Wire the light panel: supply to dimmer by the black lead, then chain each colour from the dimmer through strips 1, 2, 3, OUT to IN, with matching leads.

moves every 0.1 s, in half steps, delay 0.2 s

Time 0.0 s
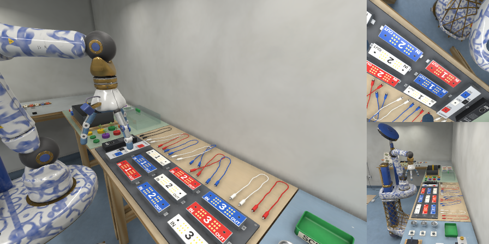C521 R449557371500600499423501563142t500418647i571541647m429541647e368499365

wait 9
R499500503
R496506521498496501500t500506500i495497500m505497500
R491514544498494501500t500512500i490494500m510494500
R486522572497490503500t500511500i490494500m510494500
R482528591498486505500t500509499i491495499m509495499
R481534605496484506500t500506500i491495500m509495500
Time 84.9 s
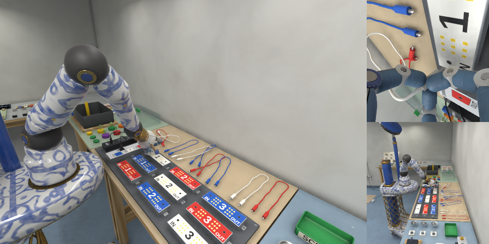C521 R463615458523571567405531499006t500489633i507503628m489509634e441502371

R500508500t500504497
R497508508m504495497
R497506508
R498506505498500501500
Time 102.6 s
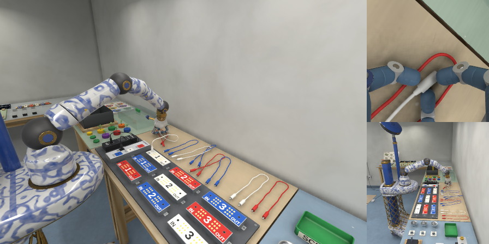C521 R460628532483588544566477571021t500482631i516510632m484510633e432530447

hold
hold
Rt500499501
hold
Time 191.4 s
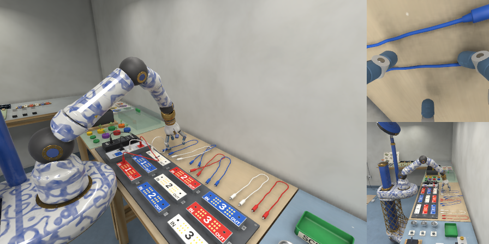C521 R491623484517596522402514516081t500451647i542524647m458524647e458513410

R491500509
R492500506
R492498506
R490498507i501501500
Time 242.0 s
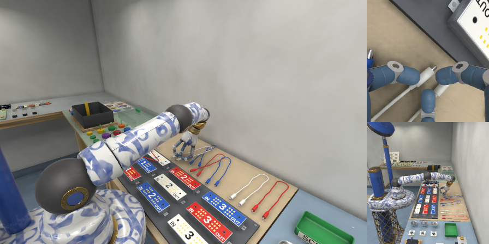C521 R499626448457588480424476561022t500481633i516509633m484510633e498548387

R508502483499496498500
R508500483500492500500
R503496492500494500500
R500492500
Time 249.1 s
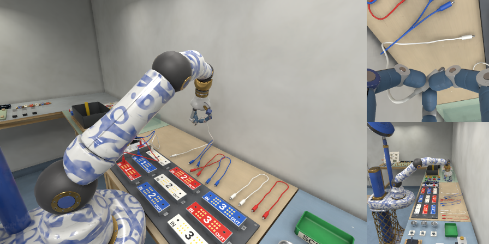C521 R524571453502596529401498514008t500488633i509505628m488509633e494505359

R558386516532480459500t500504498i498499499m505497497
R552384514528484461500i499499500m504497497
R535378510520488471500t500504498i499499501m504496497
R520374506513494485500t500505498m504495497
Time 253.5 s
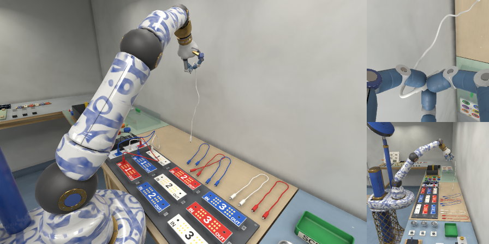C521 R508516475526579556405530501006t500489634i507504628m488508634e475496366

R404510550
R406518549500500500500
R417538544e475514533
R431562536500502500500e486508517
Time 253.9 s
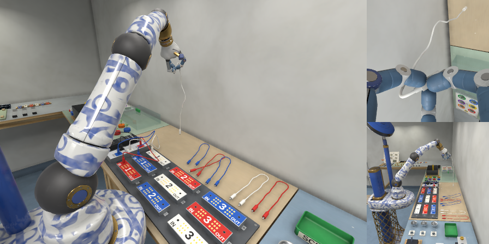C521 R488518485526579556405531500007t500489634i507504628m488508634e467498375

R455588516502508499500e498492490
R476610495504512498500i501499501m505495496
R495620469505518498500t500506496i500499501m506495495
R504618450505524498500i499499500m507494495
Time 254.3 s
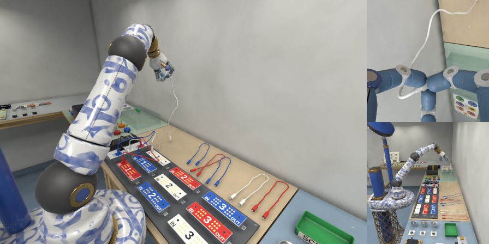C521 R478535490529578556405532505007t500489633i507504628m488508633e465498374

R504614437505526498500
R506614431505528498500
R508610431506526499500
R507608429506524499500
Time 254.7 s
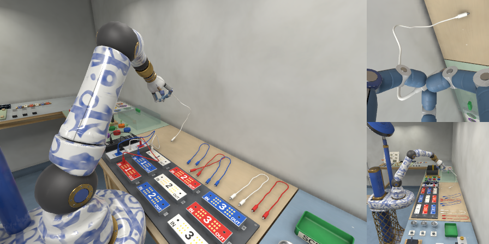C521 R479559478540574554409533523006t500489634i507503628m488509634e461491366

R509598417504520498500
R511584403504514498500e485484476
R513574393502510499500
R514570390500508500500
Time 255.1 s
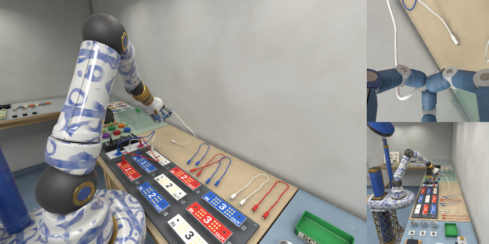C521 R481581458548571552413532537006t500489634i506503628m488509634e456488363

R513574393499508498500
R512578400500506500500
R510586421500504500500i500500501m506495495
R506592451t500505496
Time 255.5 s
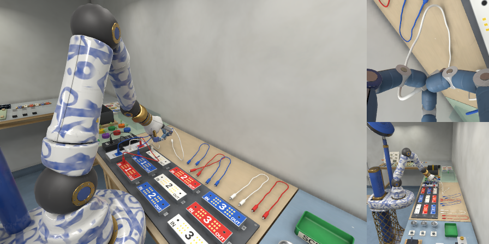C521 R483595439551570550415532541006t500489634i506503628m488509634e455486359

R504582479t500504497i501500502m504495496
R502562495
R499534498500502500500
R500514500i501500501
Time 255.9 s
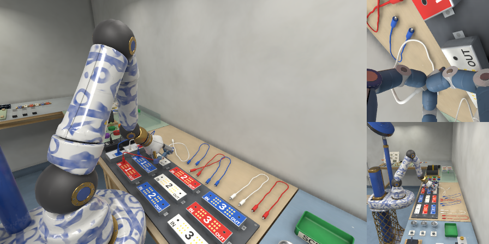C521 R484611433551570550415532541006t500489634i507503628m488509633e462493369

R500502500
hold
hold
hold
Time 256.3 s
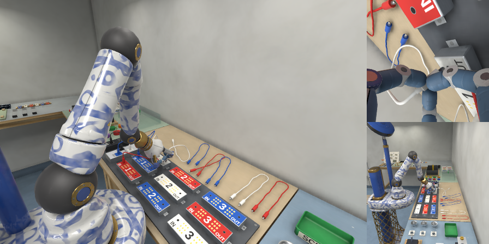C521 R484613433551570549415532542007t500489634i507503629m488509633e463495371

hold
Ri499500500
R500500500
R500504500
R500506500
R500506500
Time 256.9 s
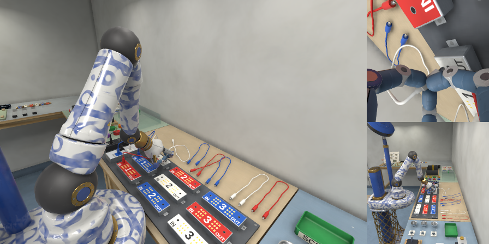C521 R484614433551570549415532542006t500489634i507503628m488509633e463495371

R500504500
hold
hold
hold
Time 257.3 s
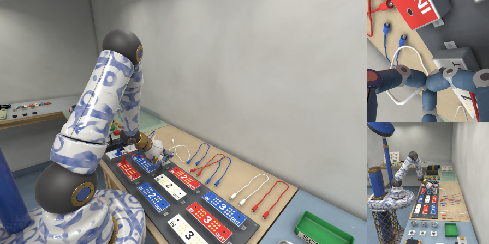C521 R484614433551570549415532542006t500489634i507503628m488509633e463495372

hold
R500492500
R500484500
R500482500
R500484500
R502490499
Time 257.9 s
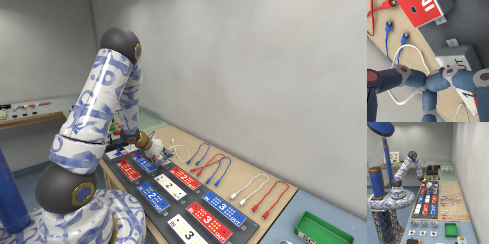C521 R484612433551570550415532542006t500489634i507503628m488509633e462494370

hold
hold
hold
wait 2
R495512504497504499500
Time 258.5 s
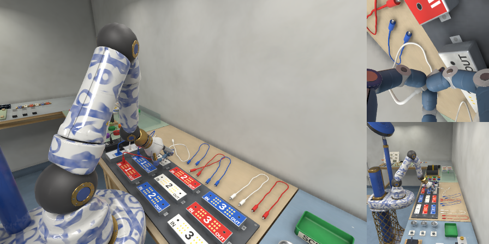C521 R485611433551570549415532542006t500489634i507503628m488509633e462493369

R493522508496506500500
R493522510497506499500
R498514505
R500508504
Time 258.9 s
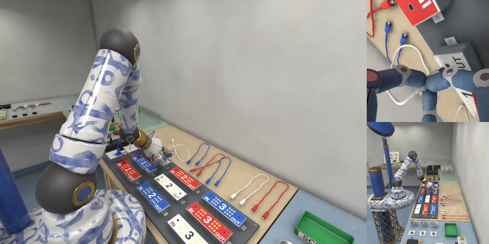C521 R484614434553571546417534544006t500489634i507503628m488509633e462496373

R501506508
R501506508
R501506506498500501500i500500499m504496497
R501506502495500504500
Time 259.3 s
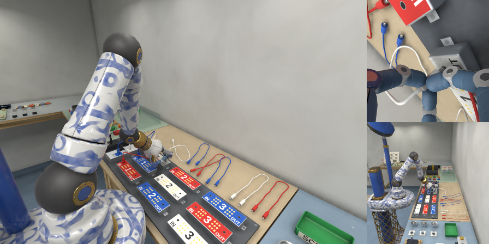C521 R484616435553571546417534544006t500489634i507503628m488509633e462497375

R499506498493500508500t500505497i501501502m505495496
R498506496491500513500
R497504497490500516500t500506496m506494495
R497502499492500510500i499500501m507494495
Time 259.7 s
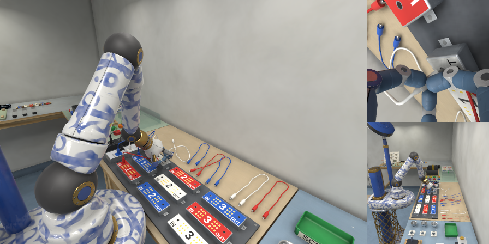C521 R484617435550575543415532543006t500489634i507504628m488509633e463497374

Ri499499500
Rm508494495
hold
Rt500508495i497499499m509494494
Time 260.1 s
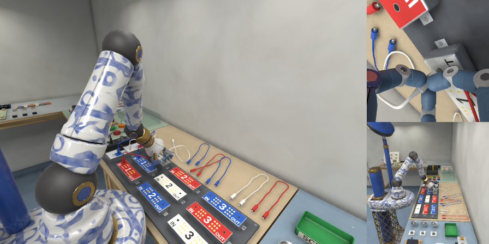C521 R483617435547579540414529542006t500489634i507504629m488508633e463496373

R496502495497500503500t500509494i496498498m510493493
R490502493496500506500
R488502492495500509500m511492492
R489504494494498507500
hold
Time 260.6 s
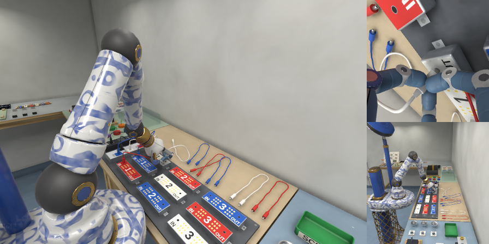C521 R482617434544581538413527541005t500489634i505503628m488509633e462495372

R497506499
R500508500
hold
R500506500
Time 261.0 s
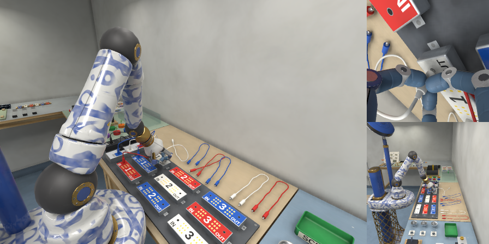C521 R481618434543582537413527540005t500489634i505503628m488509633e462495372

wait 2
R500504500t500508494i499499499m509492493
R500500500497502503500t500501497i504502502m503496496
R502492499485502516500t500494499i510505505m497499499e512494483
R503482503473502528500t500491500i512506505m495501500e532494474
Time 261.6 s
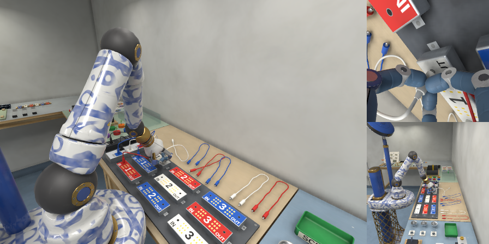C521 R482618434542583537412527540005t500489634i505503628m488509633e462495372

R506476508468502536500t500492500m494501500e564506471
R505478511463500545500m496501500
R502484510464498547500t500499499m499500500
R502488510468498545500t500503500i499500500
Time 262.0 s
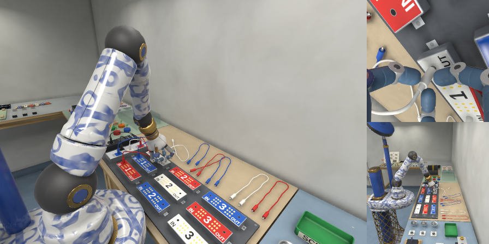C521 R482615434526594520409517538022t500480633i516509633m483510633e474497367

R502494505477498532500t500506500i495498500m504498500
R501498502490500516500m505498500
Rt500505500i495498500m505498500
Rt500504500i495497500m505497500
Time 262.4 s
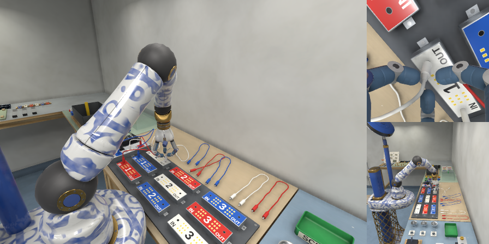C521 R482613435500600500407500536018t500484633i514508633m485509633e487505367

Rt500504500i495497500m504497500
Rt500504500i495497500m504497500
Rt500505500i495497500m505497500
Rt500499500i499500499m505497500
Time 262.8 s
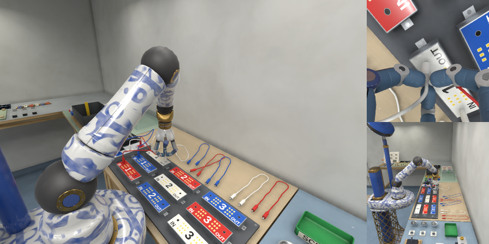C521 R482613435500600500407500536006t500489633i509505633m490506633e487505367

Rm505497500
Rt500502499i497498498m502499499
Rt500506497i493496495m505498495
Rm504498496
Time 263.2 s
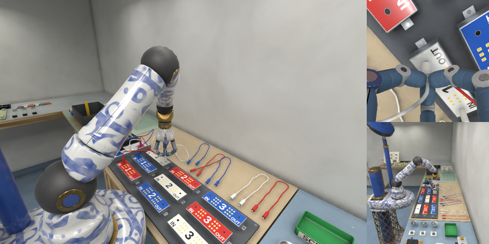C521 R482613435500600500407500536002t500489633i508505633m494503633e487505367

Ri493495495
Rt500506497i492495495m505497496
R500504500t500506496i491494494m506497495
R500508500t500507496m507496494
R500516500i490493493
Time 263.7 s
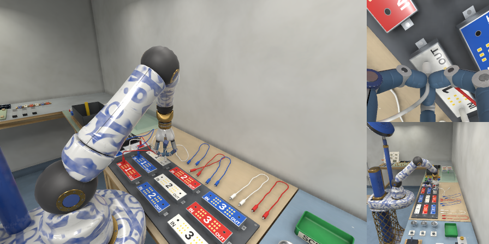C521 R482613435500600500407500536001t500490633i508505633m494503633e487505368

R500524500t500508495i489493492m508495493
R499528498m509495493
R499530498t500509494i488492491m510494492
R500528500
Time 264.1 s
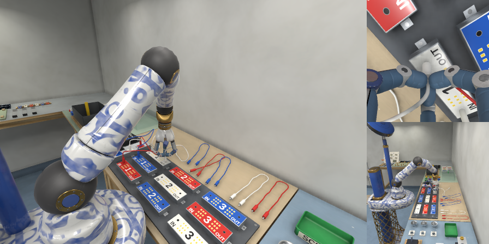C521 R482615435500600500407500536002t500490633i508506633m494504632e487506368

R500530500t500510494i487491490m511493491
R500530500
Rt500512494i485491490m513493491
hold
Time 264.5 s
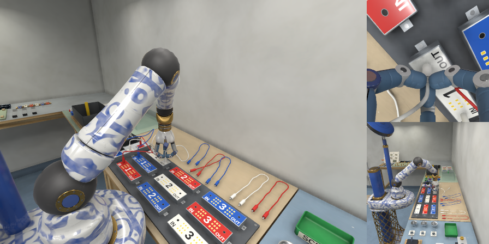C521 R482616434500600500407500536003t500489631i508506631m493504631e488506369

hold
R499524498
R499520498t500506498i492494495m507496495
R499518498t500497500i502500499m497502499
R499516498t500491501i509504501m490506501
R499512498t500490502i510505502m489507502
